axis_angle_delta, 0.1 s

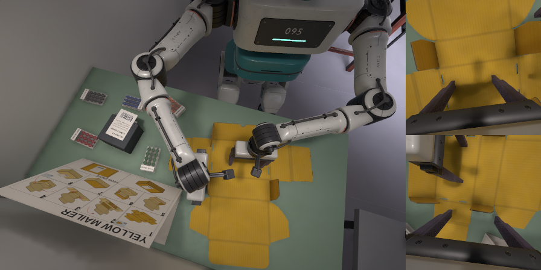R 547 -240 803, -13 5 -99, 99 -2 -14, 128. L 477 -73 755, 7 0 -100, -1 -100 0, 109. Base. Camera 642 -226 1501, -34 -3 -94, -8 100 0

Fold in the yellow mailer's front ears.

right position: 0.1 0.0 -0.2; rotation: 0.05 -0.92 -0.38 0.2
left position: -0.1 0.2 -1.6; rotation: 0.12 0.44 -0.89 0.4; gripper: 11.0
base: 0.0 0.0 0.0
